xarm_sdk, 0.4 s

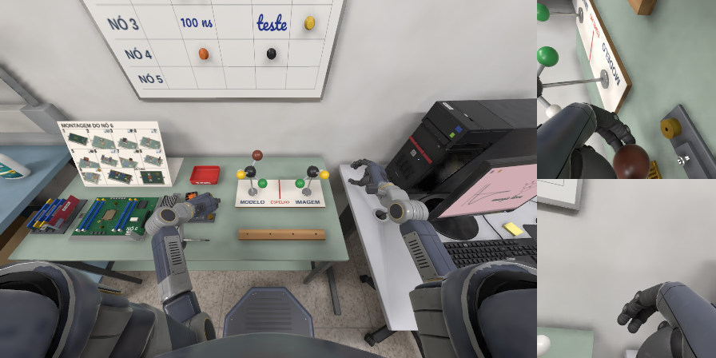R 541 -328 977, 56 35 -75, 82 -33 46, 41, tips 15 19 124, 24 75 126, 6 74 126, -10 40 66, -21 39 60. L 477 259 858, 64 31 -70, -31 94 14, 38, tips 15 -21 124, 24 -74 125, 6 -73 125, -10 -41 59, -21 -40 53. Base. Head 0 53. Camera 107 -1 1512, 61 0 -80, 0 -100 0
right.set_servo_cartesian([540.7, -327.8, 977.3, 148.1, -28.3, 84.6])
right.set_gripper_position(360)
right.move_thumb(14.6, 19.0, 124.2)
right.move_index(23.9, 74.9, 125.6)
right.move_middle(6.0, 74.4, 125.6)
right.move_ring(-9.8, 40.4, 66.0)
right.move_little(-21.0, 38.6, 59.6)
left.set_servo_cartesian([477.1, 259.5, 857.8, 168.8, 44.2, -169.9])
left.set_gripper_position(334)
left.move_thumb(15.1, -20.9, 124.1)
left.move_index(23.6, -73.8, 125.4)
left.move_middle(6.2, -73.4, 125.0)
left.move_ring(-9.7, -40.6, 58.6)
left.move_little(-21.1, -39.7, 53.0)
base.move(0.0, 0.0, 0.0)
head.move(-0.1, 52.6)

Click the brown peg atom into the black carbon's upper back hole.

right.set_servo_cartesian([540.8, -327.7, 977.2, 148.2, -28.3, 84.6])
right.set_gripper_position(362)
right.move_thumb(14.8, 19.0, 124.2)
right.move_index(23.9, 75.7, 124.8)
right.move_middle(6.0, 74.5, 125.6)
right.move_ring(-9.8, 40.4, 66.2)
right.move_little(-20.7, 38.6, 59.6)
left.set_servo_cartesian([473.4, 257.9, 872.3, 168.8, 44.1, -169.8])
left.set_gripper_position(205)
left.move_thumb(16.0, -34.5, 121.4)
left.move_index(22.6, -65.6, 123.7)
left.move_middle(6.0, -66.3, 123.2)
left.move_ring(-9.7, -42.2, 55.8)
left.move_little(-21.1, -40.7, 51.6)
